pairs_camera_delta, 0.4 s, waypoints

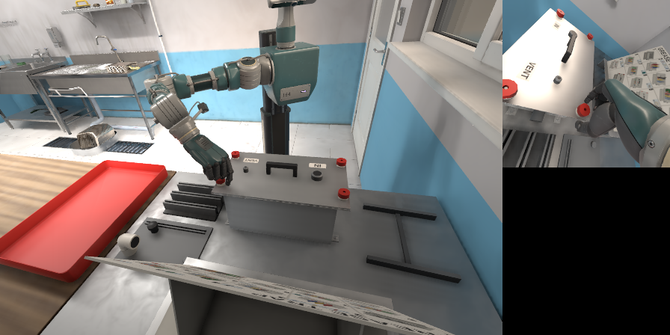R -91 32 660, 9 82 57, 86 22 -46, 27, tips 15 18 124, 15 75 126, 7 44 67, -10 41 59, -22 40 54. Base. Camera 587, -9 -81 -58

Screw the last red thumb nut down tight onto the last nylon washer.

position x=-31 y=+1 z=+2 rotation rx=+0.0 ry=+0.0 rz=+0.1 grip=-1 thumb thumb_x=+0 thumb_y=+1 thumb_z=+0 index index_x=+0 index_y=+0 index_z=-1 middle middle_x=-1 middle_y=+0 middle_z=+6 ring ring_x=+0 ring_y=-1 ring_z=+5 little little_x=+1 little_y=-1 little_z=+4 | base forward=+0 left=+0 turn_left=+0.0
